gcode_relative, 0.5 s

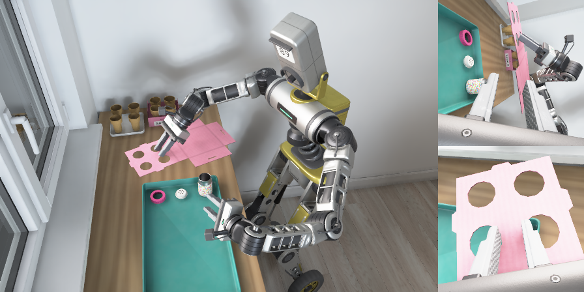R 571 -123 229, 69 3 -72, 5 -100 0, 27. L 542 210 261, 10 -97 -22, -41 -24 88, 32. Base. Camera 881 898 1147, -36 -67 -65, -88 48 0

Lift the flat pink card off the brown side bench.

T1 G91 G1 X12.5 Y120.7 Z34.7 A0.0 B0.0 C8.9 S24.1
T2 G91 G1 X35.4 Y-30.3 Z1.5 A-11.7 B17.8 C7.3 S24.0
